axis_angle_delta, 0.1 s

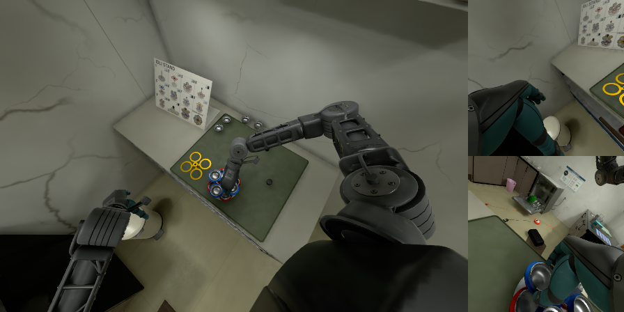R 344 -199 939, 0 1 -100, -25 97 1, 37, tips 15 10 124, 15 81 125, 6 44 75, -10 40 66. L 527 102 1107, 0 0 -100, -100 0 0, 96, tips 15 12 123, 21 -106 124, 4 -106 125, -13 -107 122. Base. Camera 201 -48 1673, 29 -35 -89, -76 -65 0

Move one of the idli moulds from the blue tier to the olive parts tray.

right position: 0.0 0.0 0.0; gripper: 3.5; thumb: 0.0 0.3 0.0; index: 0.0 -0.3 0.0; middle: 0.0 0.0 -0.1; ring: 0.0 0.0 0.0
left position: 0.0 0.0 0.0
base: 0.0 0.0 0.0
